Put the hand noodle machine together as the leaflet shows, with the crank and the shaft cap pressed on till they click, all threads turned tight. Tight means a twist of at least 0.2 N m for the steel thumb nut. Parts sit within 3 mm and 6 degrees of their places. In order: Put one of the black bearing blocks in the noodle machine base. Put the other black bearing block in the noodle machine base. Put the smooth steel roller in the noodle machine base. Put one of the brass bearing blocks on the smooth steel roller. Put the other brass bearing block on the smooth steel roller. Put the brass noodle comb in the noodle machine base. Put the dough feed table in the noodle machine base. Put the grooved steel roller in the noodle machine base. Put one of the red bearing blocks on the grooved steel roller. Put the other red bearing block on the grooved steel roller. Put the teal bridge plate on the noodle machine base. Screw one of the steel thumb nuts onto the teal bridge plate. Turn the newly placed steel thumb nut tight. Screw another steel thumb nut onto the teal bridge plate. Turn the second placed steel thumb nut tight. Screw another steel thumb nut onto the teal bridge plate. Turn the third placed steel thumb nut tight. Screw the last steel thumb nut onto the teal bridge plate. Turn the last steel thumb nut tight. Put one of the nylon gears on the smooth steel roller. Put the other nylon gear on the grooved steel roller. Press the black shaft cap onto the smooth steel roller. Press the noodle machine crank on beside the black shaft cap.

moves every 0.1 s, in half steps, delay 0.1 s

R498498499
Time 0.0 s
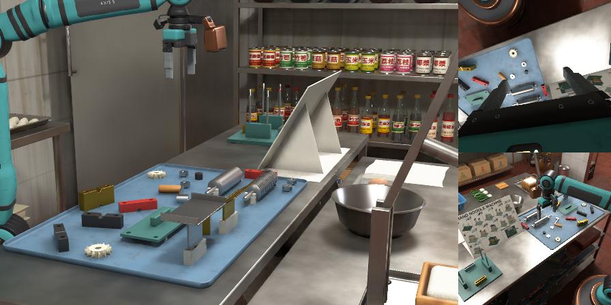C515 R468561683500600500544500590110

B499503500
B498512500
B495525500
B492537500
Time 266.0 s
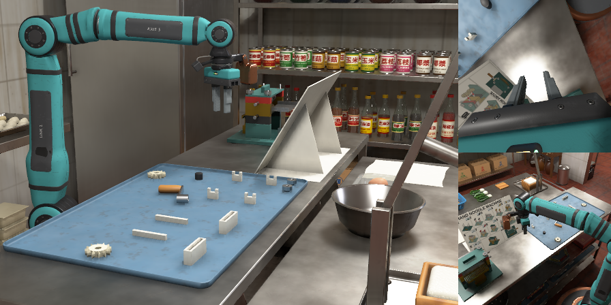C515 R498592702500600500425500566036

R570526352498412499500
R580526354498418499500
R585524357497422501500
R588524361497426501500
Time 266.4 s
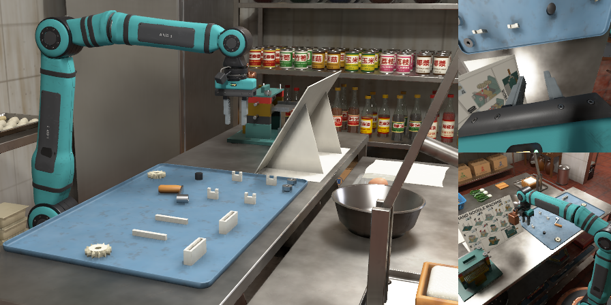C515 R509596678500600501403500522038

R590522362497426501500
R591522363498426499500
R591522363498426499503
R591524363498428499500
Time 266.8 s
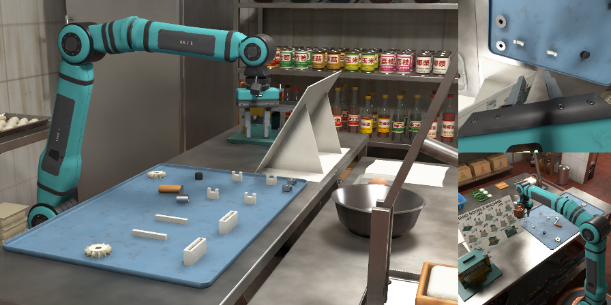C515 R524600656500600500402500481038

R587530367498430499500
R574550387498440499500
R558570413498452499500
R537574447498470499500
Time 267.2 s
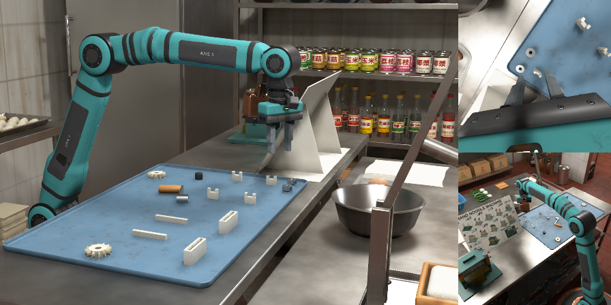C515 R538606635500600501416500446041

R518566473
R506542492
R500522500
hold
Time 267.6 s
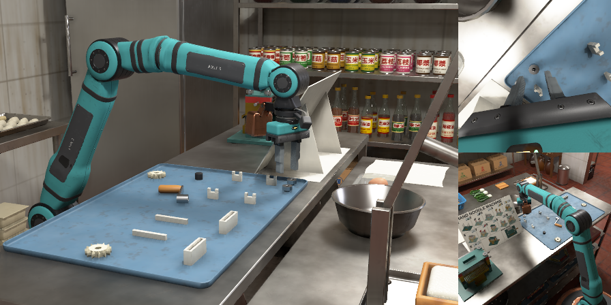C515 R541617630500600500422500438041

hold
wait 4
R501498503
hold
hold
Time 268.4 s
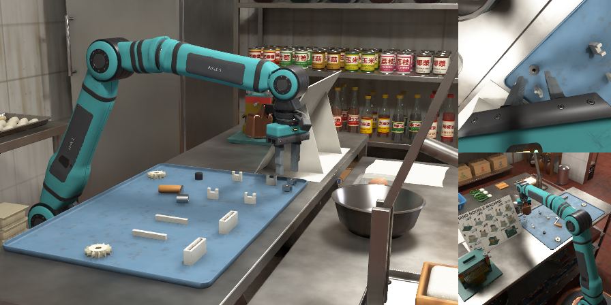C515 R541617630500600500421500438041

hold
hold
R499512502
R500526500
R502544501
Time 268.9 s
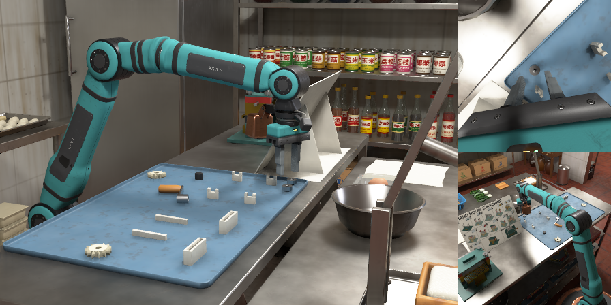C515 R542618630500600500421500438041

R500550500
R499548502
R499536502
R499522502
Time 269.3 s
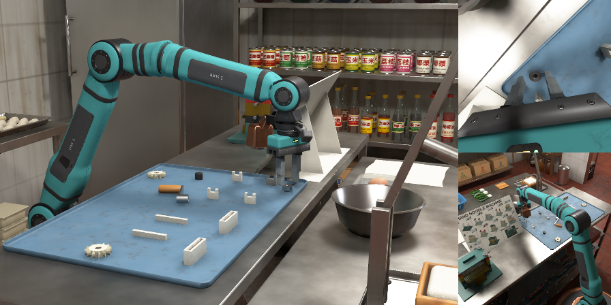C515 R542625630500600500421500438041

hold
R497502501
R497498501500500500460
hold
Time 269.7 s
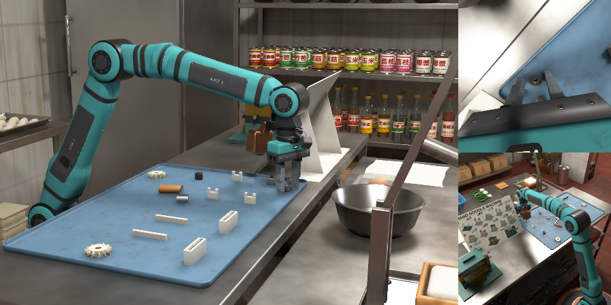C515 R542629630500600500422500438041

hold
hold
hold
hold
R499476502
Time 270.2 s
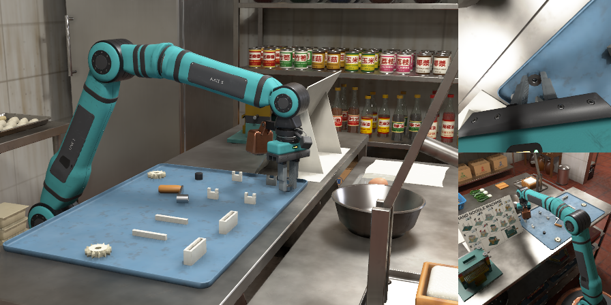C515 R542629630500600500421500438025

R497452501
R497418501
R495394504
R492378516500498500500
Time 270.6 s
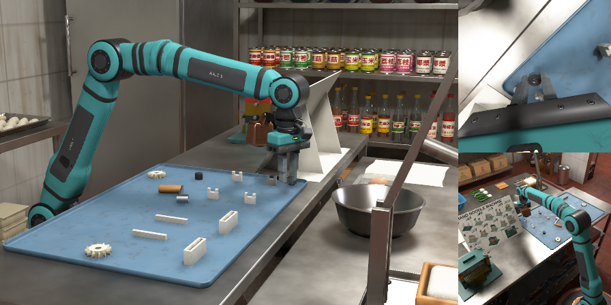C515 R542621630500600500422500438025

R483372532500496500500
R470378559500492500500
R457392583500488500500
R446418609500484500500
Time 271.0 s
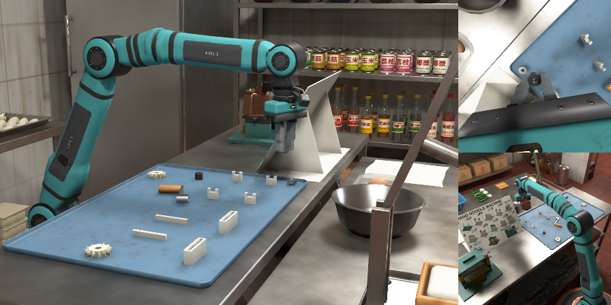C515 R539601636500600500423500436025

R436442629500482500500
R429464641500480500500
R426474647503478499500
R425480648503478499500
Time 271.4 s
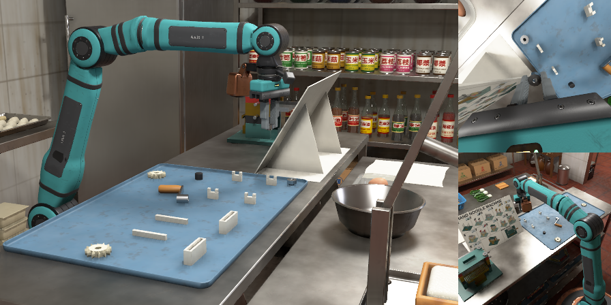C515 R529592657501600499430500428025

R425482650503478499500
R425484650502478501500
R425484650500478500500
R426484651500478500500
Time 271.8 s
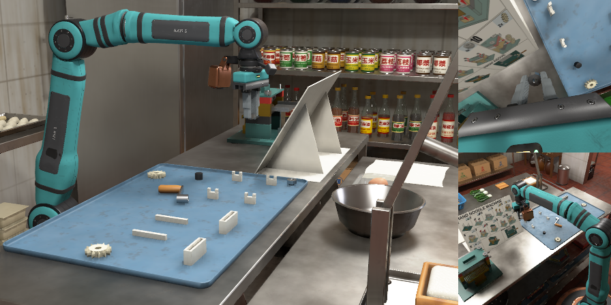C515 R517589681501600500440501420025

R430482653503478499500
R438482655503476499500
R443482658503476499500
R451480659503474499500
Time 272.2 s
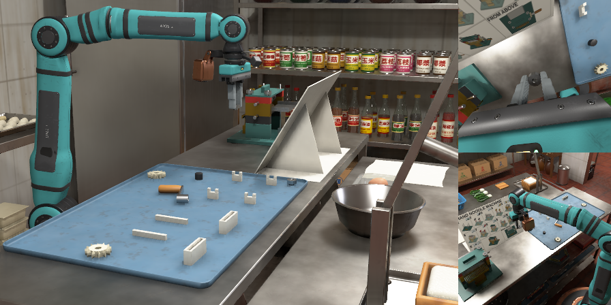C515 R506587706502600500450501413025

R459480661503474499500
R470478662503472499500
R482480666503470499500
R495478666501470498500
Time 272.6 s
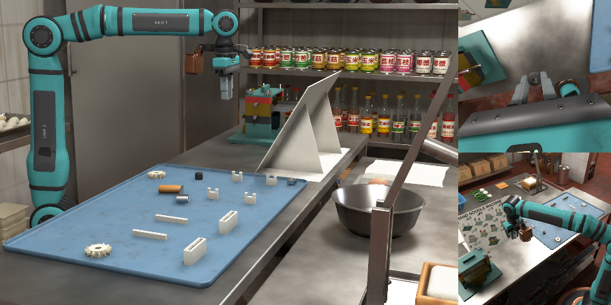C515 R500584732502600500464501407025

R508478666501470498500
R525478664501468498500
R541476661503468499500
R559476656503468499500
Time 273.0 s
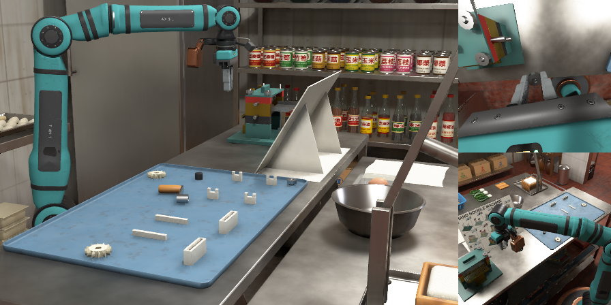C515 R502581758503600500480501402025

R570476651503468499500
R582478646501468498500
R588478643501468498500
R591478642501468498500
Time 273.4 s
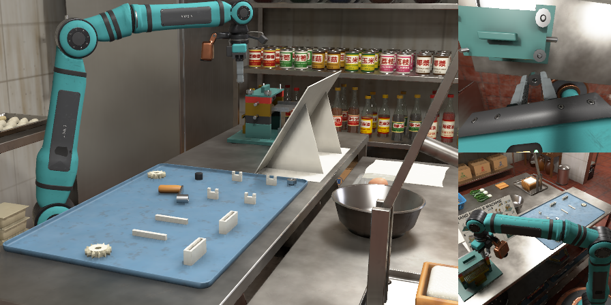C515 R514577783503600501498501400025

R590478639501468498500
R585486632501470498500
R576496618500472500500
R553518584498480504500
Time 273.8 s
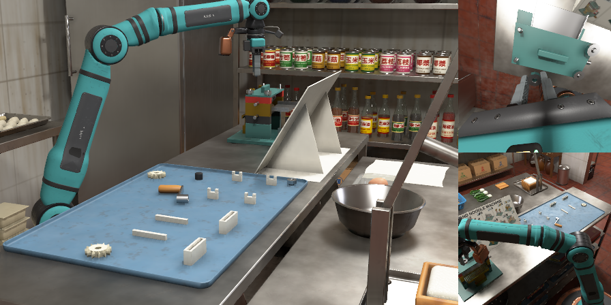C515 R528574805503600501515501401025

R531534550497488505500
R510532519
R502518505
hold
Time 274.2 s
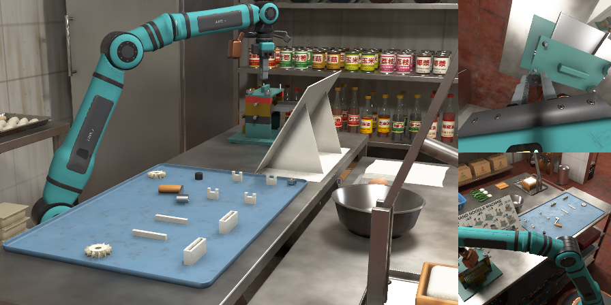C515 R534579813500600500522500403025

hold
hold
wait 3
R495496497
hold
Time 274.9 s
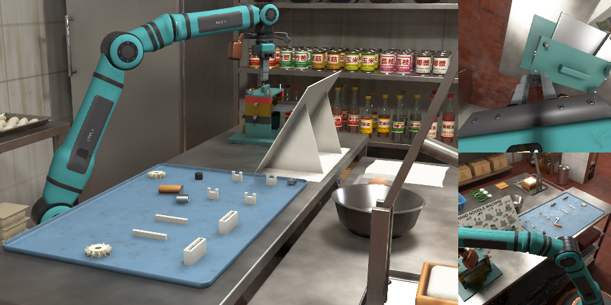C515 R534580813500600500523500403025

hold
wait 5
R498504499
R498512499
R498520499
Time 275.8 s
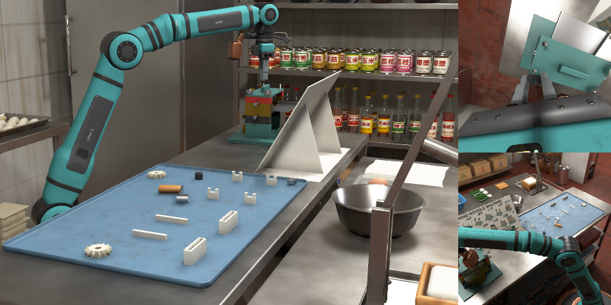C515 R533580813500600500523500403025

R498522499
R496522498
R496522498
R496516498
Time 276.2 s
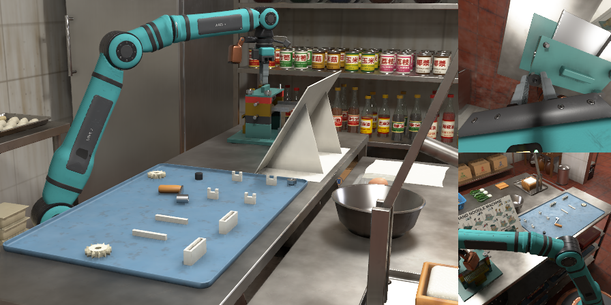C515 R534584813500600500523500403025

hold
hold
hold
R497502501500546500500
